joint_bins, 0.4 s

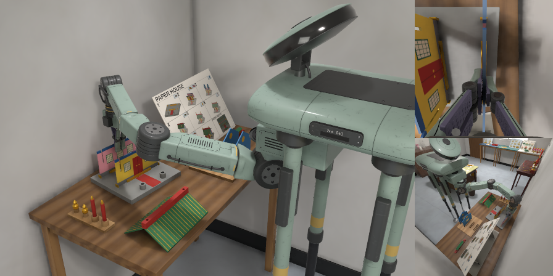R joints -37 102 84 67 81 100 64, 847 32 114, 0 0 -100, 100 -10 0, 3. Torso joints 578. Base. Camera -272 1043 893, 51 -73 -45, -82 -57 -1

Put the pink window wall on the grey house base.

128 128 128 128 128 128 128 38 128 128 128 128
